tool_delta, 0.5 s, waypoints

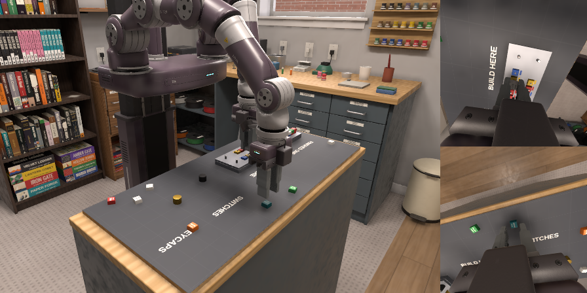R 115 379 633, 1 100 0, -71 0 -70, 27. L 87 369 867, 1 100 -1, -76 1 65, 17. Base. Camera 1283, 0 40 92, 100 -1 0

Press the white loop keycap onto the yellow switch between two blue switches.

R500500528500500498500 L500501512500500500484 B500500500
